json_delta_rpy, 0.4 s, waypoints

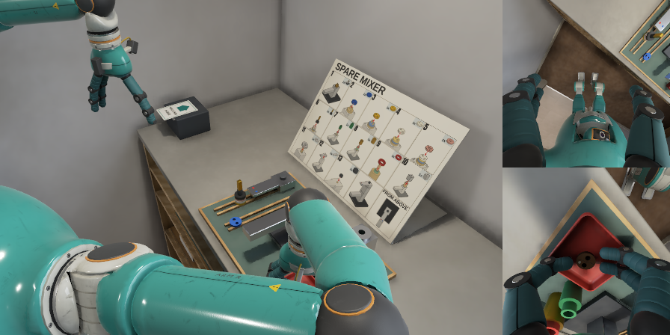R 341 -415 24, 0 -1 -100, -20 98 -1, 35, tips 0 -26 129, 12 26 131, -12 26 131. L 436 49 281, 0 0 -100, 0 -100 0, 126, tips 0 75 145, 12 -74 147, -12 -74 147. Base. Camera -107 -548 714, 69 37 -62, 45 -89 -3

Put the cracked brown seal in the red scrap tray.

{"right": {"position": {"x": 0.1, "y": 0.0, "z": 30.9}, "rotation": {"roll": 0.1, "pitch": 0.0, "yaw": 0.0}, "thumb": {"thumb_x": 0.0, "thumb_y": -0.3, "thumb_z": 0.2}, "index": {"index_x": 0.0, "index_y": 0.2, "index_z": -0.1}, "middle": {"middle_x": 0.0, "middle_y": 0.8, "middle_z": 0.0}}, "left": {"position": {"x": 0.0, "y": -0.1, "z": 0.0}}, "base": {"forward": -0.1, "left": 0.0, "turn_left": 0.0}}
